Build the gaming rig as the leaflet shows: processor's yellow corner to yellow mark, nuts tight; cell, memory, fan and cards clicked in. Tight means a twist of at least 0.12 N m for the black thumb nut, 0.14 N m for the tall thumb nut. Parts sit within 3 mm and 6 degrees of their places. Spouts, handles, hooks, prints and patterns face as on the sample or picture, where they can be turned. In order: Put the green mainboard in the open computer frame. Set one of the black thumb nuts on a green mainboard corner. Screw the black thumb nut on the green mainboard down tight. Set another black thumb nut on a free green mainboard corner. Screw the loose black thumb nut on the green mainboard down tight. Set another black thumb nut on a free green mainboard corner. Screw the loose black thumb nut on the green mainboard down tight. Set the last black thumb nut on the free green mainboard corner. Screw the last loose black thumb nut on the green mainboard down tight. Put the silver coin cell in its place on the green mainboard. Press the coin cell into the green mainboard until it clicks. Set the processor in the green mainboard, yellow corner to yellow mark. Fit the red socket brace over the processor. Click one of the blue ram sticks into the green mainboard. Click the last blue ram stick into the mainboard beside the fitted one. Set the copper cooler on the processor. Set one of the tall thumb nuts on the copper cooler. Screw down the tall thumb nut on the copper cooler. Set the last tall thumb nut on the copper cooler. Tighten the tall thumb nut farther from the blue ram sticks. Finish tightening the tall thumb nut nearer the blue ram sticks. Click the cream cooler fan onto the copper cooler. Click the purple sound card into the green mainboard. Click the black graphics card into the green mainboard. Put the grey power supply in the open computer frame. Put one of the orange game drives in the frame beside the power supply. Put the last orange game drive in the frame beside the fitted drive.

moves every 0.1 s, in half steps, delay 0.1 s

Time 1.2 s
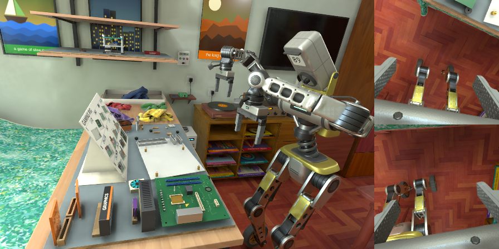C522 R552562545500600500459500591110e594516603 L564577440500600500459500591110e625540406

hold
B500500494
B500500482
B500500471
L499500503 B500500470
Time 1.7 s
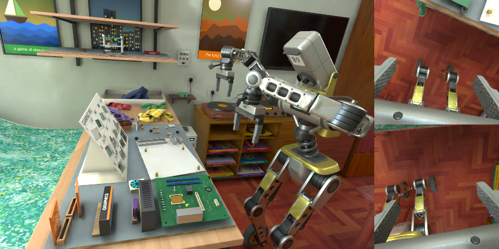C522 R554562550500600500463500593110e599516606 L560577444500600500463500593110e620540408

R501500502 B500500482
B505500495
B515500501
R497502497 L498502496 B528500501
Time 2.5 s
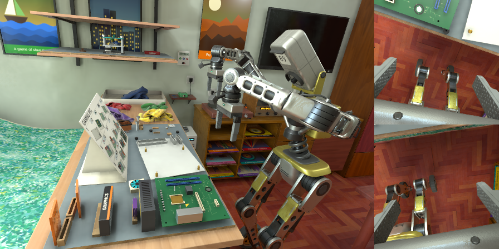C522 R534562546500600500466500594110e581516600 L537577440500600500467500594110e595540402

R497500499 B565500500
B564500500
B560500499
B554500499
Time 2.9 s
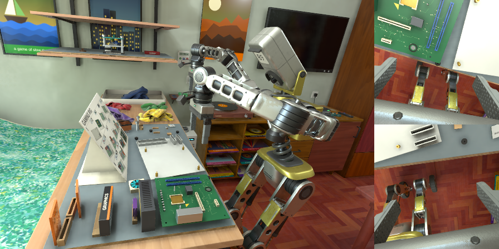C522 R508562537500600500467500594110e555516591 L511578431500600500467500594110e569540393

B546500500
B536500500
B525500500
B512500500
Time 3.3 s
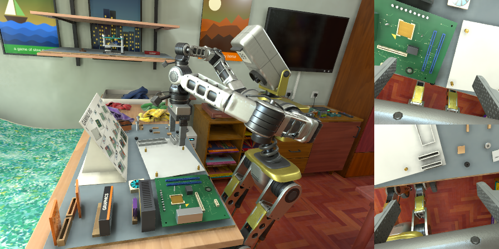C522 R492562531500600500467500594110e539516586 L495578426500600500467500594110e554540387

B502500493
B499500479
L502498504 B499500466
R499502503 B500500465
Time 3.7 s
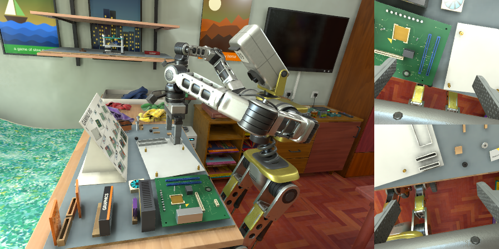C522 R495562537500600500472500596110e544516589 L492577432500600500472500596110e548540390

B501500476
hold
R498498496
hold
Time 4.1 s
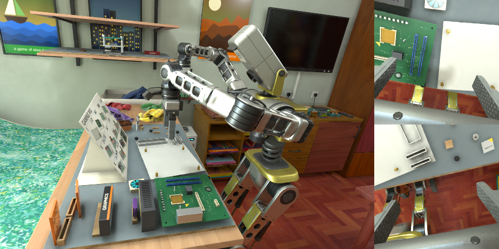C522 R496562542500600500476500597110e548516591 L489578436500600500476500597110e543540392

R500500500
L500500500
hold
hold
L516520486
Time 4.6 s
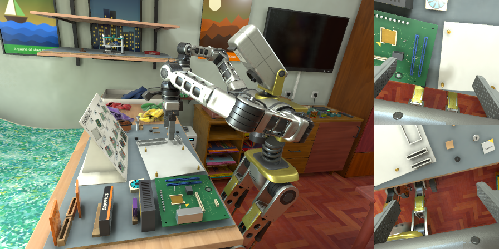C522 R496562542500600500476500597110e548516591 L489578436500600500476500597110e543540392

L532544470500500500460
L547566454500500500460
L554578446500500500460
L561586441500500500476
